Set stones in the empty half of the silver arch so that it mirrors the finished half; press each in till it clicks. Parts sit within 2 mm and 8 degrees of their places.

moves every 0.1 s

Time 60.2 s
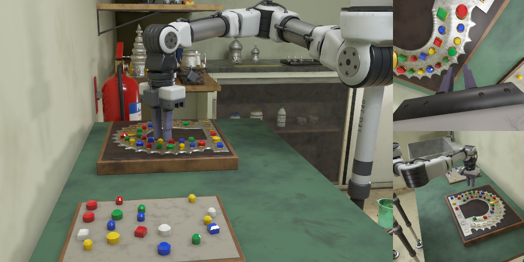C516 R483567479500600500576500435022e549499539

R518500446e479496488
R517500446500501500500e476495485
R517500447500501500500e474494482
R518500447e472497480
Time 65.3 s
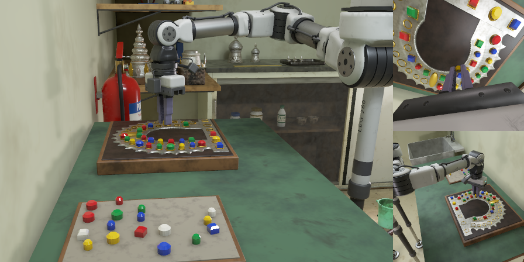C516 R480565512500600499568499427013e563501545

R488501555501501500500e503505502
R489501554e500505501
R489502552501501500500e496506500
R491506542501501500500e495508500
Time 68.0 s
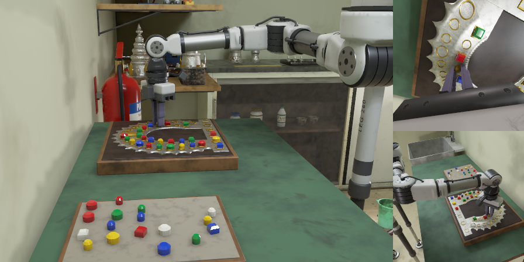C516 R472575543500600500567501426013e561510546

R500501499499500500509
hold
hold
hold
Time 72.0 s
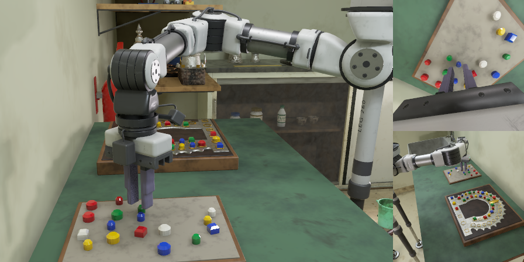C516 R478575411500600500584500445022e508505494

R500507500
R500514500
R501515500
R500511500
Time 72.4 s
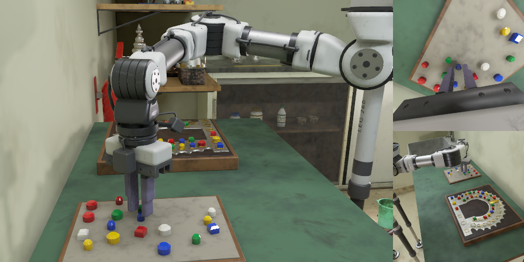C516 R478579411500600500584499445022e508507494

R500507500
R500504500
Re500497499
hold
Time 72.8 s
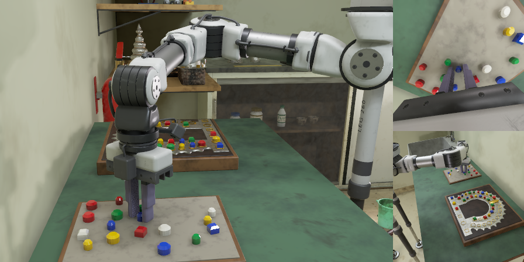C516 R478581411500600500584500445022e508508494

hold
R500500500500500500478
hold
hold
hold
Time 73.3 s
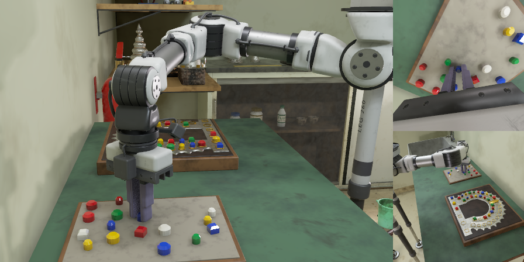C516 R478581411500600500584500445014e508507494

hold
hold
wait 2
R500492500
R500483501
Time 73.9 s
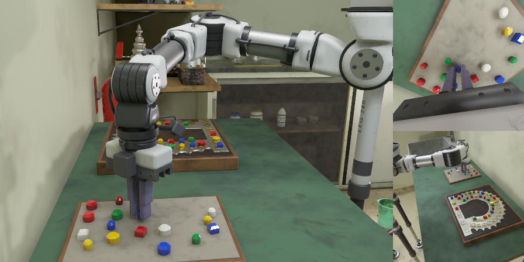C516 R478579411500600500584500445013e508507494

R501471506500502500500
R501465514500504500500e509480512
R502469529500506500500e516480524
R503478543500507500500e523486535
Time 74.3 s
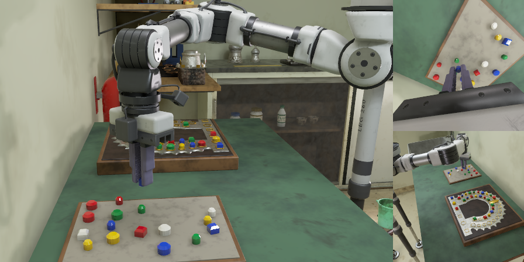C516 R479566420500600500580500440013e512500500

R505489551500508500500e527493540
R505496554500508500500e529497539
R505500554501508500500e531498538
R505501554500508499500e533499535
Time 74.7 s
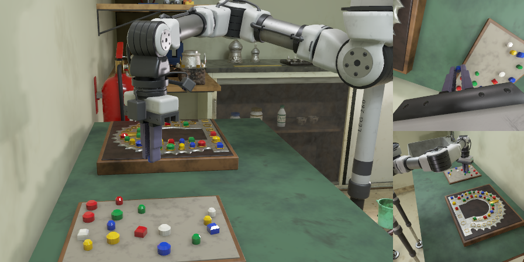C516 R480564443499600500572500431013e524498518

R505500554500508499500e534498532
R505500555500508500500e535501530
R504500555501508500500e536500528
R505500554501508500500e535501524
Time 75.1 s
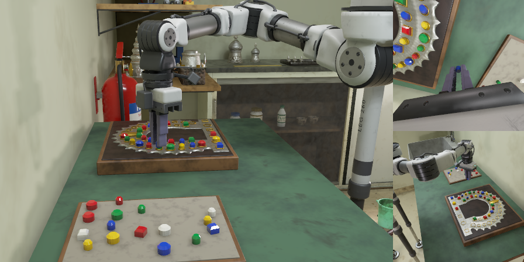C516 R481565466500600500563500422013e539498532

R505500554500508500500e537499522
R505500554500507500500
R505500554500508500500
R505500554501508500500e532502514
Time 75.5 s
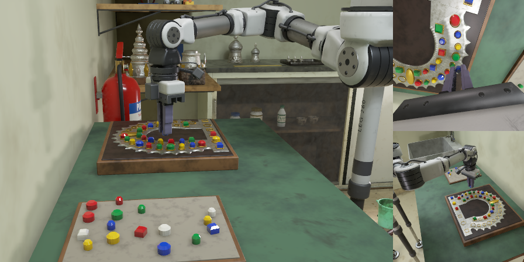C516 R483564489499600499554500416013e554499541

R505501554501508499500e529500511
R505501554500508499500e527501509
R504500554500508500500e526502508
R505500555501508500500e524503507
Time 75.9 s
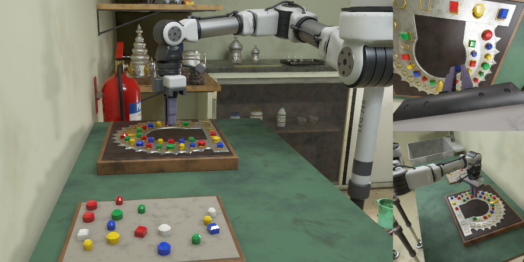C516 R484565513500600500544500410013e566499546

R505500555501508500500e522504506
R505501554500508500500e518502504
R505502553500507500500
R505503550501507500500
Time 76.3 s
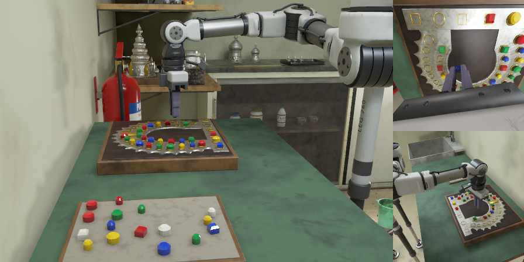C516 R486565536500600499533499406013e574501548

R504506541501506500500
R502510529
R501511515500501500500e501504501
R500509504
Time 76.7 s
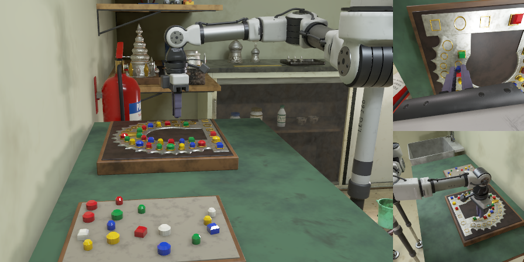C516 R486569546500600500529500404013e575504549

R500505500
hold
hold
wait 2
R500504500
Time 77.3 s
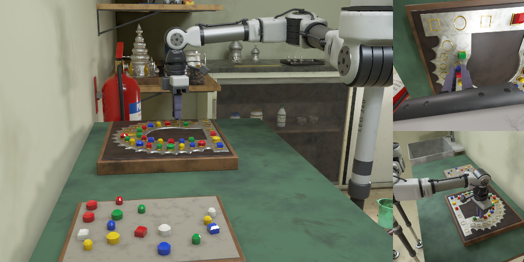C516 R486570546500600500529500404013e575504549

R500508500
R500510500
R500509500
R500508500
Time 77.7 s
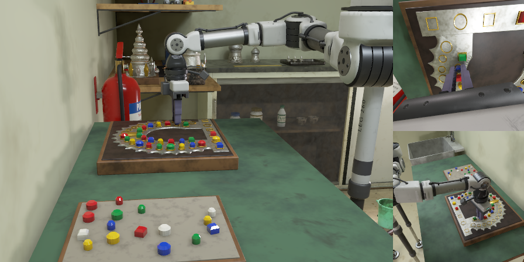C516 R486574546500600500529500404013e575507549

R500507500
R500506500
R500508500
R500510500
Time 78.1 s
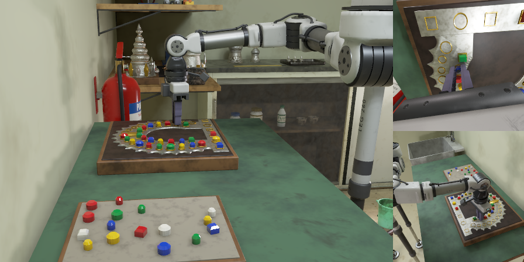C516 R486575546499600500529500404013e575507550

R500510500
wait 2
R500505500
R500502500500500500510
R500501500500500500509
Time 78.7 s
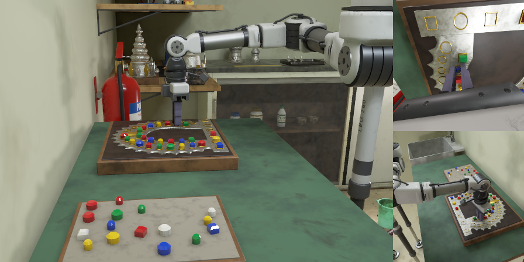C516 R486575546500600500529500404013e575508550

hold
hold
hold
hold
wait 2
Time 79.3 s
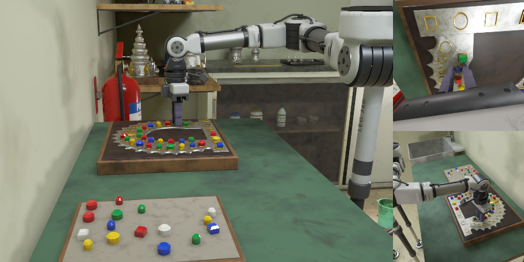C516 R486575546500600500529500404022e575508550

R500492500e499492499
R499484497500500500505
R495481484
R491483469500498500500
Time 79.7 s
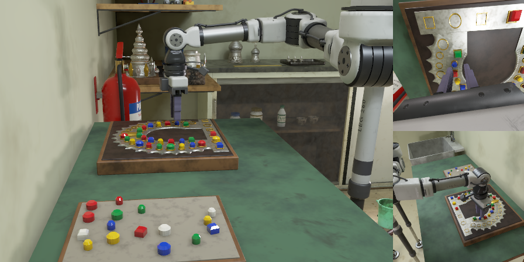C516 R485569542500600500529500404027e575504549

R487489457500497500500e482490495
R485495450500497500500
R484499448500497500500
R484500447500497500500e474498493
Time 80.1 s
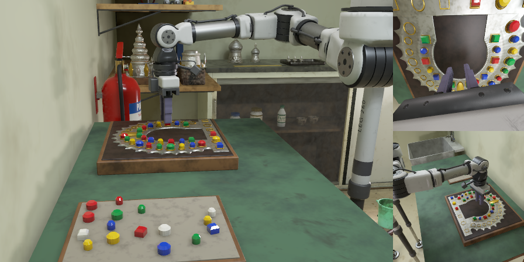C516 R479567521500600500534500406027e566502546

R484500447500497500500e471497491
R485500448499497500500e469497489
R485500448499496500500e467500487
R484500448500497500500e466500485
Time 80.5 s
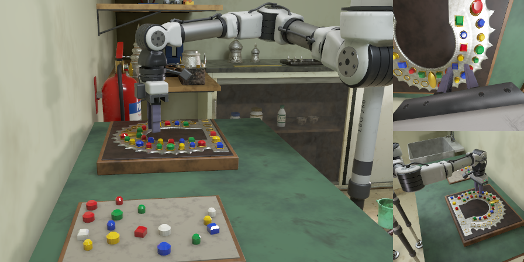C516 R473567498500600500538500408027e553501541

R484500447500497500500e466499483
R484500448500497500500e466499481
R485500448500496500500e465500478
R485500448500496500500e465501476
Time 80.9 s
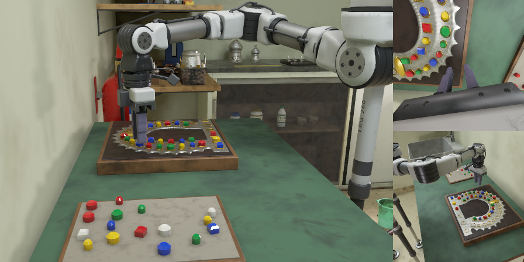C516 R467567475500600500543500410027e538500532

R484500448499497500500e465501473
R484500448499497501500e466502471
R485500447500497501500e467501468
R485500447500497500500e468501465
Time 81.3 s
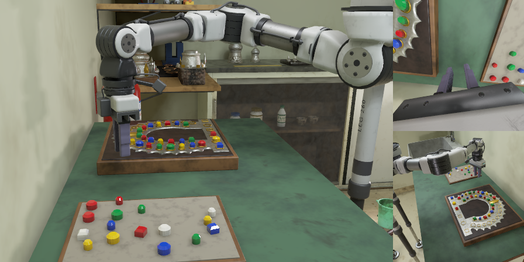C516 R461567453500600500547500412027e524501519

R484500448500497500500e469501462
R484501448500497500500
R485503449500497501500
R486506452499497501500
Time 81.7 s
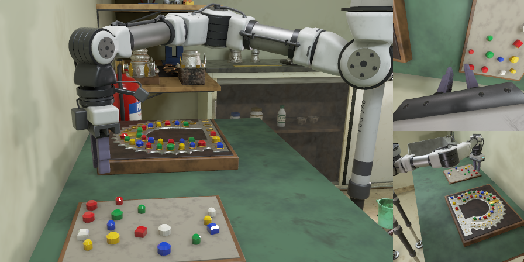C516 R455568430500600500551500414027e512503502

R489512464499497500500e484508471
R493517478
R497516490
R500511497500500501500
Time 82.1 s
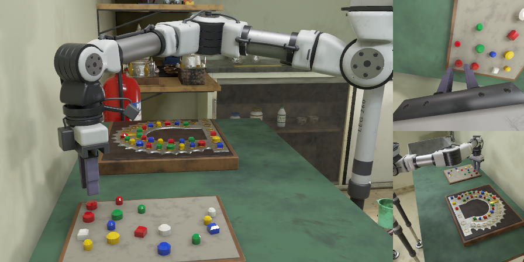C516 R453574422500600500553499415027e507506492

R500505500
hold
hold
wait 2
R500508500
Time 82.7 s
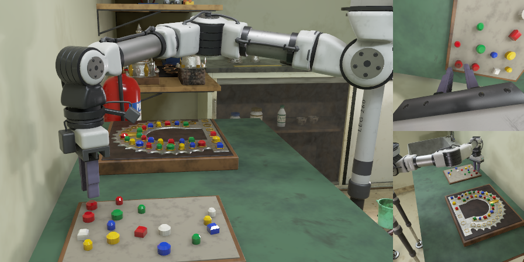C516 R453575422500600500553500415027e507507492

R500515501
R500516500
R500511500
R500506500
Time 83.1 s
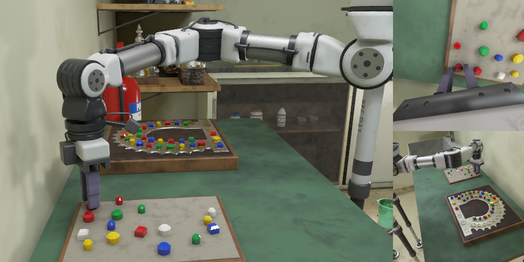C516 R453580422500600500553500415027e507510492

R500504500
hold
hold
R500500500500500500473
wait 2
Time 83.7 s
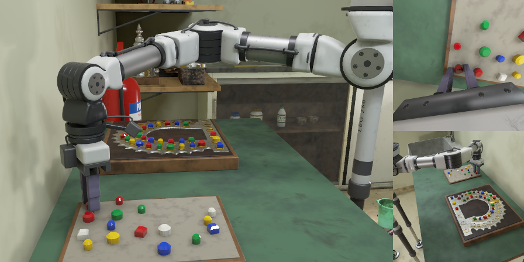C516 R453581422500600500553500415027e507511492

hold
hold
hold
hold
hold
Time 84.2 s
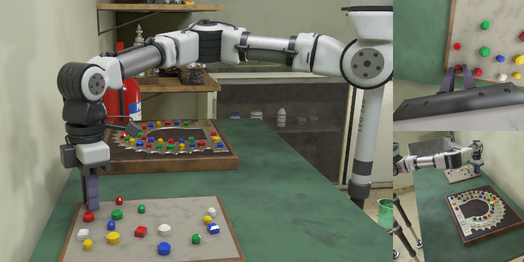C516 R453581422500600500553500415019e507511492

R500491500e501492500
R500482501500499500500e502487501
R500470507500495500500e504484505
R500464516500491500500e507482511
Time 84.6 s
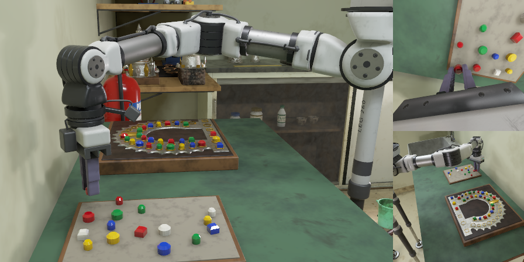C516 R453572424500600500557500418019e508507493

R500468531500487500500e513484522
R501479545500484499500e517491530
R500491554500483499500e520497534
R500497555500483500500
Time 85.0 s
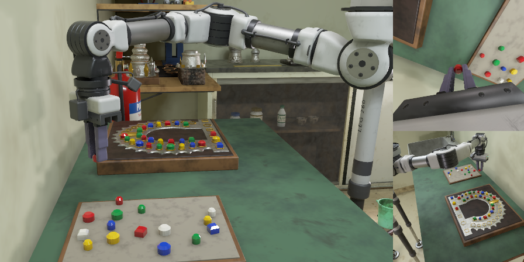C516 R453564443500600499574500433019e514502505

R500500556501484500500
R500501556501483500500e522502529
R500500556500483499500e523501527
R500500556500483499500e521504524
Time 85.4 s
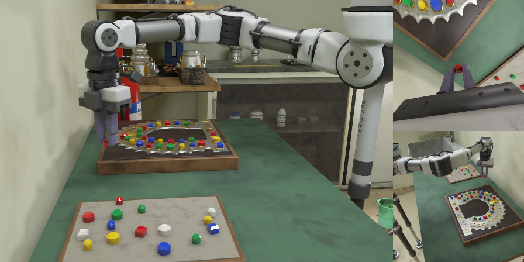C516 R452564467500600499588500453019e523503519

R500500555500483500500e521503522
R500501555501483500500
R501500556501483500500
R500500556500483500500e518505516
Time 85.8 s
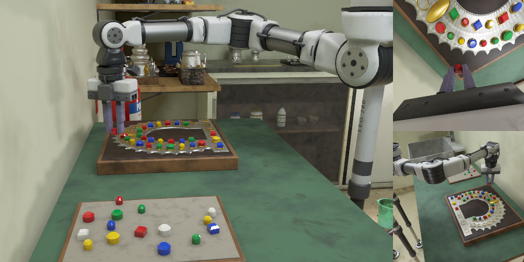C516 R451565491500600500597500477019e532505528

R500500556500483500500e518502514
R500501556500483500500e514502511
R500501555501483500500e511505509
R500503553501484500500e509504507
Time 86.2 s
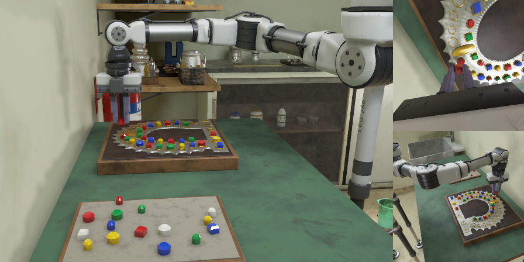C516 R451565515500600500600500502019e538507533

R501507543500488500500
R501510531500492500500
R500511516
R499509505
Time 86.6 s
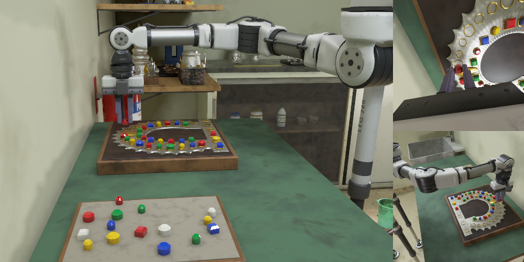C516 R451569526500600500599500512019e540510535

hold
R500501499
hold
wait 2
R500505499
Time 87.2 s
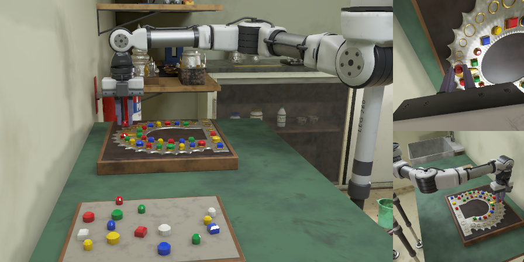C516 R450570526500600500599500512019e540511535

R500509498
R500511499
R500509500
R500508500
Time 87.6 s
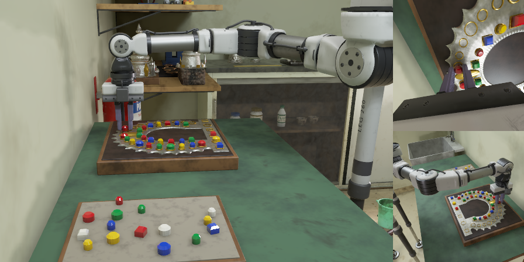C516 R450573525500600500599500511019e540513535

R500507500
R500507499
R501509499
R501511499
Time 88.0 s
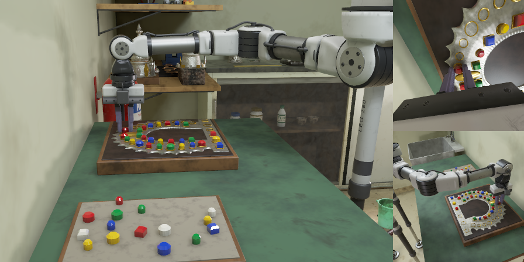C516 R450575525499600500599501511019e540514535

R501512500
hold
R500511499
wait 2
R500506499e501499500
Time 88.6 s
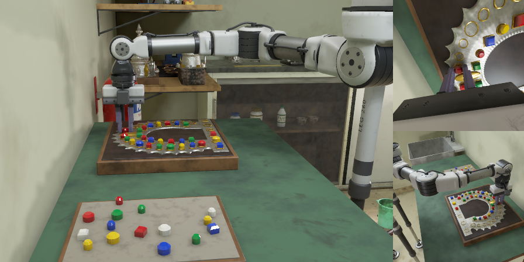C516 R451575526499600500599501511019e540514535

R500502499500500499510e499496499
R500501499500500499508
hold
hold
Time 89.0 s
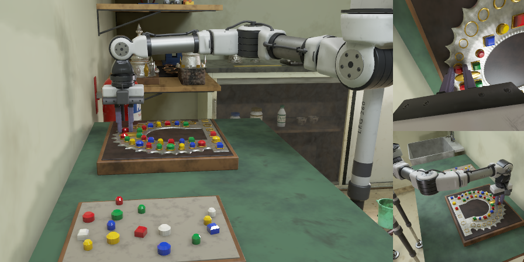C516 R451575525500600500599500511026e539513535

hold
hold
hold
hold
R500491500
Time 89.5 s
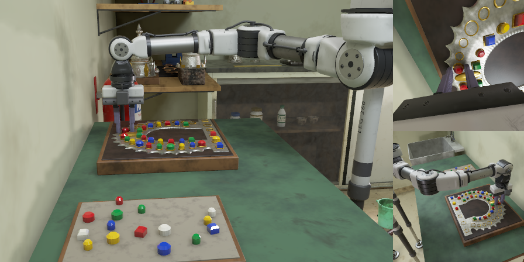C516 R451575525500600500599500511027e539513535

R501483497500500500494
R504481483
R508484466e503489501
R510490453500501500500e501491500
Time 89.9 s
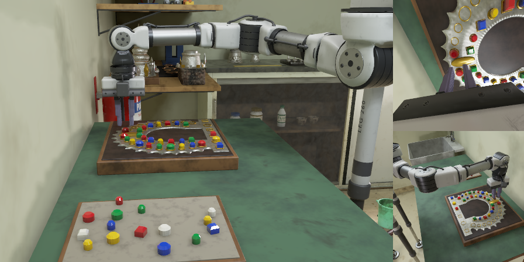C516 R453567516500600500599500511021e540509535

R511496447e500494499
R512500445499501500500e496496497
R512500445499502500500e493496495
R512500445e490498493
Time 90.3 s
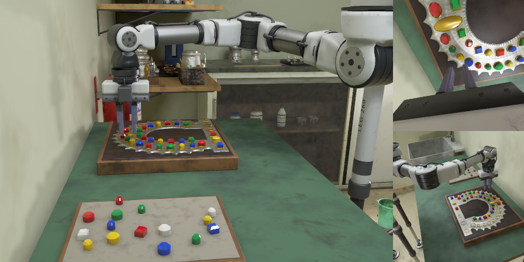C516 R459567492500600500600500509021e539507534

R512500444500501500500e488497491
R512500444500501500500e486496489
R512499445e483496486
R512499445499501500500e481498484
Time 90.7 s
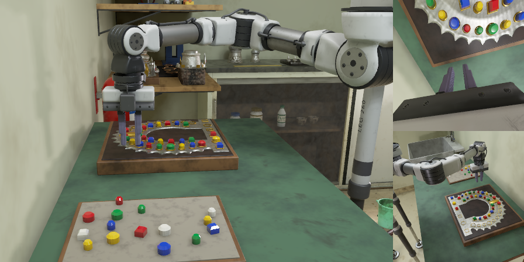C516 R465567469500600500600500508021e533505529

R512500445499502500500e479497481
R512500445e477497478
R512500445500501500500e476499476
R512500444500501500500e476500474
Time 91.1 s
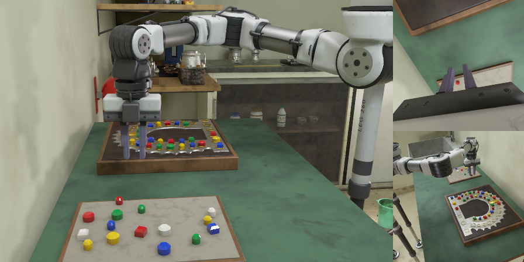C516 R471567445500600500600500505021e524504519

R511501445499501500500e476499471
R511502445499501500500e476500468
R511505449500501500500e478500468
R509512461500501500500
